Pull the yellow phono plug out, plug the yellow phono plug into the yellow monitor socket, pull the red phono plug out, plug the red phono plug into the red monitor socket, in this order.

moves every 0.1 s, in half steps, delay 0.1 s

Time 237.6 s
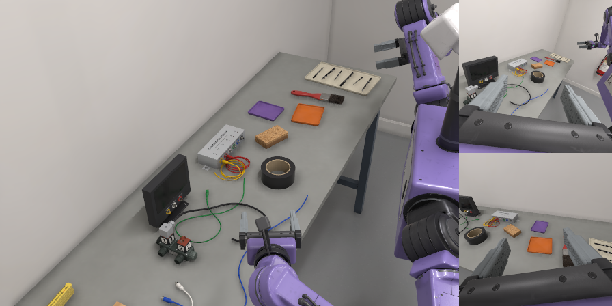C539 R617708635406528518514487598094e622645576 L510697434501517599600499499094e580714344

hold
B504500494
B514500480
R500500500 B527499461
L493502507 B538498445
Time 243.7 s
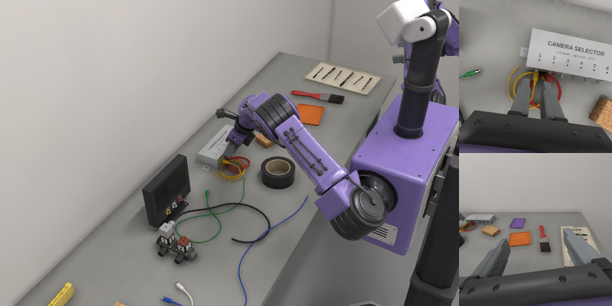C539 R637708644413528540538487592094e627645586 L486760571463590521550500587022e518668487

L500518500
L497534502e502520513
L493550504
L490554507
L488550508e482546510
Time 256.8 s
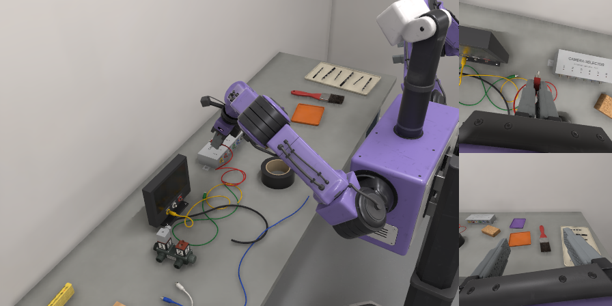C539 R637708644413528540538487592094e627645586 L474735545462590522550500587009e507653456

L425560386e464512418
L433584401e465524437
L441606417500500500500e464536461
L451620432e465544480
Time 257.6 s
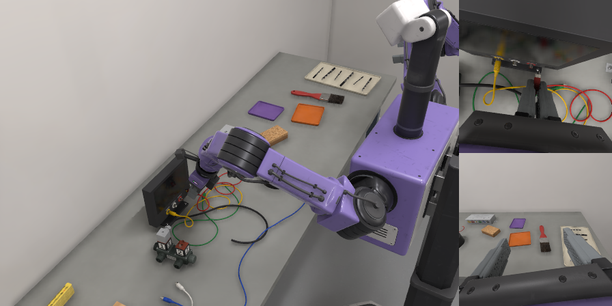C539 R637708644413528540538487592094e627645586 L457764520463590522550500587009e497663445

L491538487
L496518493
hold
hold
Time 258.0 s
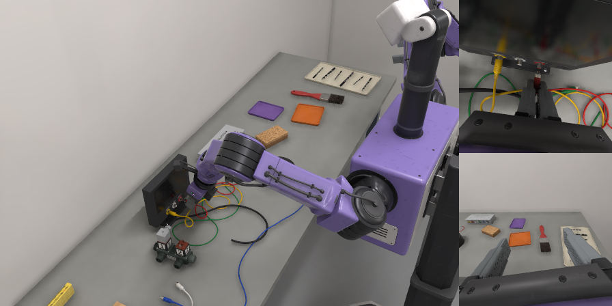C539 R637708644413528540538487592094e627645586 L456769519463590522550500587009e495665446

L500500500
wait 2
L500498500500502500500
L498498501
L494498502
L491498504
L489500505
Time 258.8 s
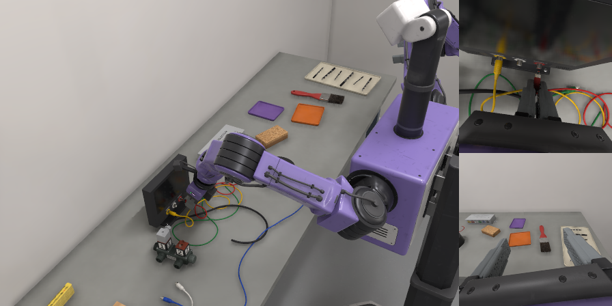C539 R637708644413528540538487592094e627645586 L455769519463590522551500586009e495666446

L488498508
L488500508
L488500508
L488500508
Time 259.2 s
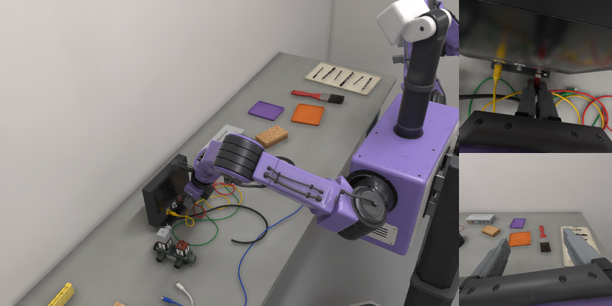C539 R637708644413528540538487592094e627645586 L453769520463590522551500586009e495667446

L487500509
L485500510
L482500510
L479500512
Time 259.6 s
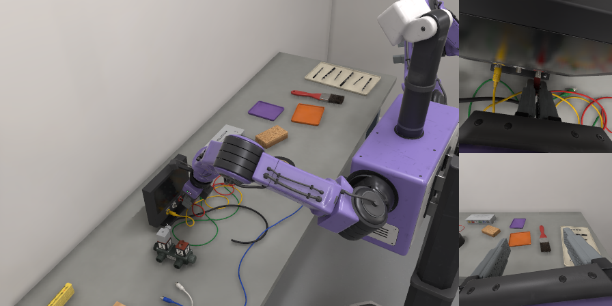C539 R638708644413528540538487592094e627645586 L453769520463591521551500586009e495668447

L479500512
hold
L488500508
L493500504
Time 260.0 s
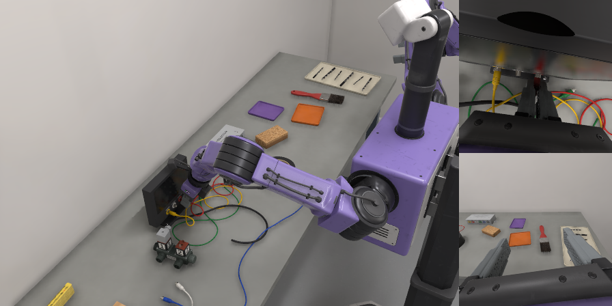C539 R638708644413528540538487592094e627645586 L452769521464591521551500586009e494668447

L497500502
L502500499
L503500498
hold
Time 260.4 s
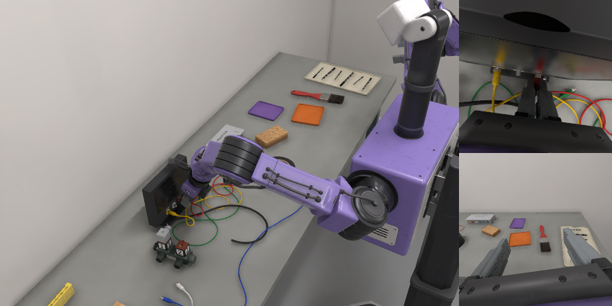C539 R637708644413528540538487592094e627645586 L452769521463590522551500586009e494667447

hold
hold
hold
hold
L503498501499500498513
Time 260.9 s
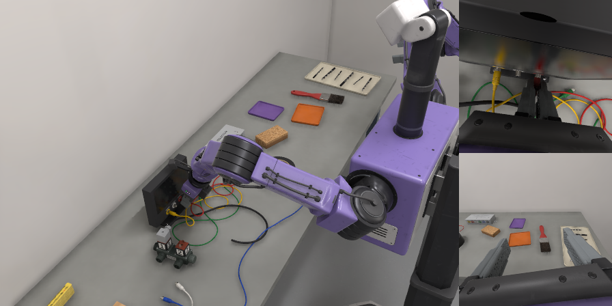C539 R637708644413528540538487592094e627645586 L452769521463590522551500586009e495667447

hold
L503490498
L507480496
L513462491
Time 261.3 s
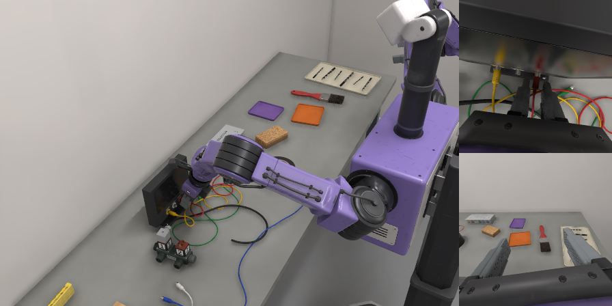C539 R637708644413528540538487592094e627645586 L452768521463590522551500586022e495667447

L523446484
L538428477
L550414471498500497540
L562410463497500495540
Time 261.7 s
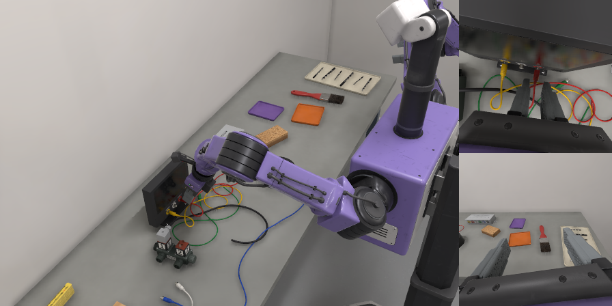C539 R637708644413528540538487592094e627645586 L457758518463590522551500586031e498660440

L570412457496500493540e542442438
L572422456496500493533
L569432459496500493500
L557446466496500493500
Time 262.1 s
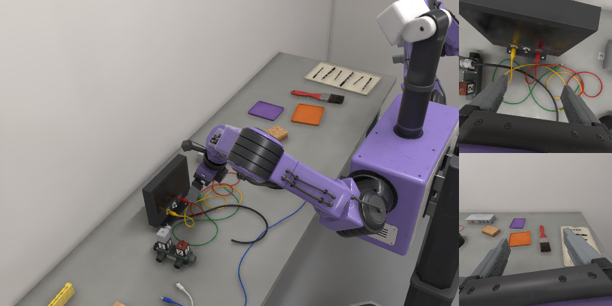C539 R637708644413528540538487592094e627645586 L468744511466592520551500586094e505651430

L544458473
L528476484
L513488491
hold
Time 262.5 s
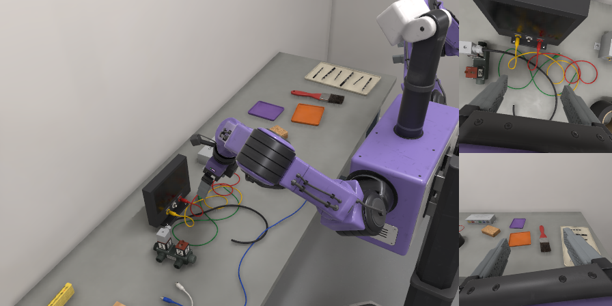C539 R637708644413528540538487592094e627645586 L474739508467593519551500586094e508649425

hold
hold
hold
hold
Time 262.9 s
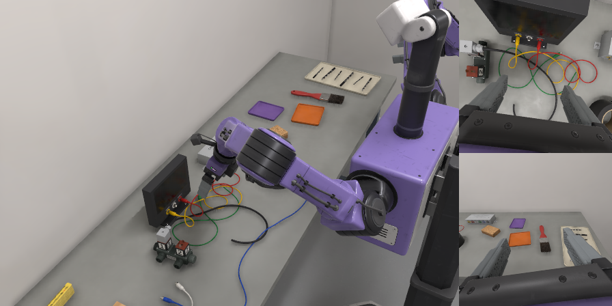C539 R637708644413528540538487592094e627645586 L474739508468593519551500586094e508649425

hold
hold
hold
hold
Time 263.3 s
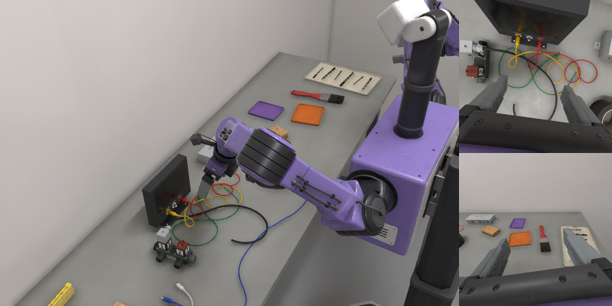C539 R637708644413528540538487592094e627645586 L474739508468593519551500586094e508649425

done
